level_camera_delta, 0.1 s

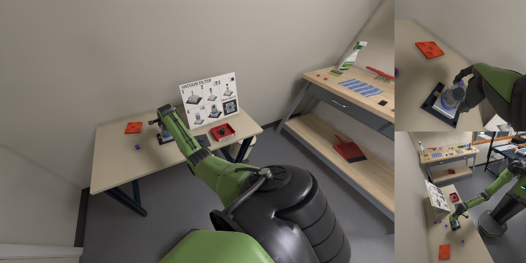R -202 601 573, 0 100 0, -42 0 91, 24, tips -3 19 125, 36 73 126, 6 45 70, -10 41 63. Head -38 48. Camera 1544, 0 74 67, 100 0 0

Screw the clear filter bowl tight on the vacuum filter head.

R499501500500500500489t513509499i488490497m500500499r500500500 E501500
